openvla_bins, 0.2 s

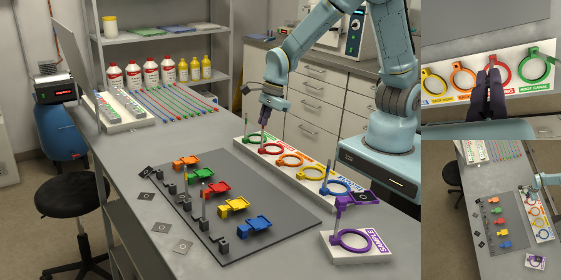R 165 -61 1176, -26 92 28, -51 -38 78, 5. Base. Camera 612, -1 -90 -44

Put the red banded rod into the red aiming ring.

128 130 129 128 128 128 0 128 128 128
